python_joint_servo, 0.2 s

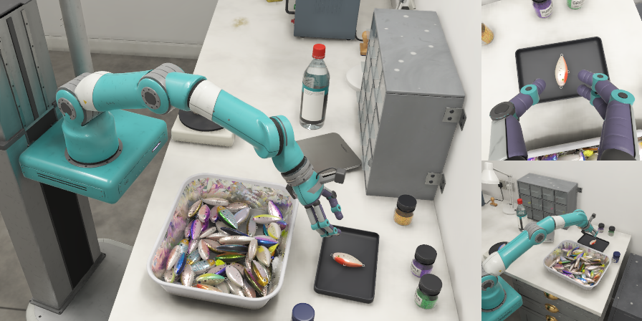R joints 12 58 41 -2 50 58, 723 -110 112, 62 0 -78, 2 -100 1, 35, tips 0 -25 123, 10 24 123, -10 24 123. Torso joints 523. Camera 844 -917 936, -29 71 -64, 93 38 0
arm.servo_j([0.209, 1.020, 0.724, -0.031, 0.869, 1.011])
arm.gripper.move(0.035)
arm.move_thumb(0.000, -0.025, 0.123)
arm.move_index(0.010, 0.024, 0.123)
arm.move_middle(-0.010, 0.024, 0.123)
torso.move(0.523)

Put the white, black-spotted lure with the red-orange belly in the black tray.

finish()
